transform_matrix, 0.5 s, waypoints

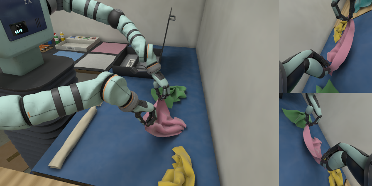R 579 -133 114, 4 2 -100, 86 50 4, 0, tips 13 36 102, 17 48 104, 3 46 104. L 606 59 90, 4 -2 -100, -87 50 -5, 0, tips 13 -35 103, 18 -47 105, 3 -45 104. Base. Camera 662 -528 527, -21 79 -58, 97 25 0
right matrix: -0.501 0.865 0.039 0.579 0.866 0.500 0.022 -0.133 0.000 0.045 -0.999 0.114; gripper: 0.000; thumb: 0.013 0.036 0.102; index: 0.017 0.048 0.104; middle: 0.003 0.046 0.104
left matrix: -0.499 -0.866 0.044 0.606 -0.867 0.498 -0.023 0.059 -0.002 -0.050 -0.999 0.090; gripper: 0.000; thumb: 0.013 -0.035 0.103; index: 0.018 -0.047 0.105; middle: 0.003 -0.045 0.104
base: 0.000 0.000 0.000

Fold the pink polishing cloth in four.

right matrix: -0.500 0.865 0.030 0.578 0.866 0.500 0.020 -0.133 0.002 0.036 -0.999 0.135; thumb: 0.014 0.043 0.100; index: 0.017 0.042 0.102; middle: 0.003 0.045 0.104
left matrix: -0.499 -0.865 0.044 0.604 -0.866 0.499 -0.023 0.059 -0.002 -0.049 -0.999 0.110; thumb: 0.014 -0.043 0.100; index: 0.017 -0.041 0.102; middle: 0.003 -0.045 0.103
